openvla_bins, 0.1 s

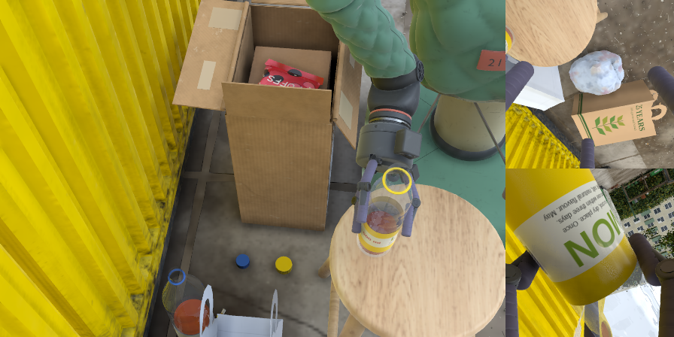R 177 83 937, -19 95 -26, 98 16 -11, 77. L 339 80 777, 6 54 84, 99 8 -12, 102. Camera 1443, -6 -54 -84

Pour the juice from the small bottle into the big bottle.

112 121 135 138 129 136 186 128 128 128 128 128 128 255
